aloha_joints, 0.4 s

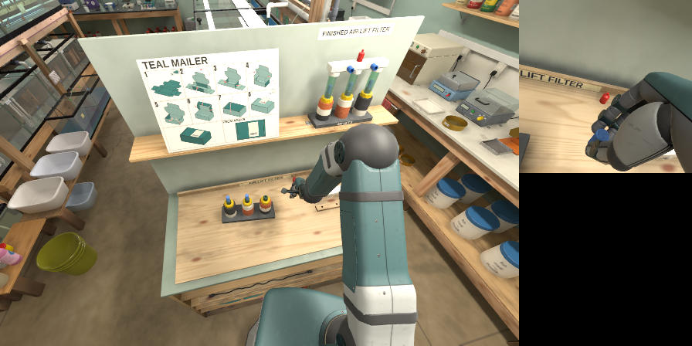R joints -16 45 118 -22 23, 570 171 1034, 2 25 -97, 100 -5 1, 9, tips 15 35 124, 21 59 126, 4 58 126. Torso joints 860. Base. Head 14 49. Camera 15 191 1808, 63 15 -76, 23 -97 0
[-0.273, 0.779, 2.058, -0.389, 0.408, 0.09, 0.015, 0.035, 0.124, 0.021, 0.059, 0.126, 0.004, 0.058, 0.126, 0.860, 0.000, 0.000, 0.000, 0.236, 0.864]

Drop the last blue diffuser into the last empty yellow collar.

[-0.441, 0.702, 2.049, -0.298, 0.418, 0.00, 0.015, 0.042, 0.122, 0.021, 0.055, 0.124, 0.004, 0.054, 0.124, 0.859, 0.000, 0.000, 0.000, 0.236, 0.864]
